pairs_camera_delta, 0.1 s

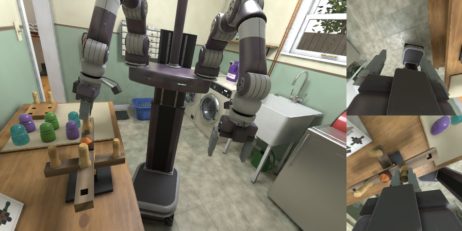R -317 -4 576, -36 85 39, -15 -46 87, 22. L 170 122 509, -15 88 45, -98 -18 2, 94. Base. Camera 1351, 15 -88 -45

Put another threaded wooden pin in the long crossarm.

R: position x=-1 y=+4 z=+1 grip=-10 | L: position x=+0 y=+0 z=+0 rotation rx=+0.0 ry=+0.0 rz=-0.1 | base forward=+0 left=+0 turn_left=+0.0
